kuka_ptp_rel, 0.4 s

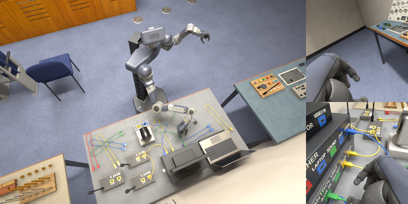R joints 33 60 -49 60 -10 -109 138, 594 -472 117, 45 -39 -80, -66 -75 0, 13, tips 15 27 124, 15 67 125, 6 43 74, -10 40 66, -22 39 60. L joints 83 63 -35 121 43 -100 46, 411 468 317, 47 3 -88, -61 -72 -34, 19, tips 15 -23 124, 15 -71 126, 6 -44 74, -10 -40 66, -21 -39 60. Torso joints 550. Base. Camera 504 -872 1477, -20 38 -90, 89 46 0

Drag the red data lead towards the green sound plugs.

R: PTP_REL {A1 0.11, A2 -0.05, A3 0.00, A4 0.22, A5 -0.03, A6 -0.10, A7 -0.07}
R: GRIP(30.6)
R: SET_thumb({thumb_x -0.1, thumb_y -15.8, thumb_z 3.0})
R: SET_index({index_x -0.8, index_y 17.7, index_z 2.1})
L: GRIP(19.1)
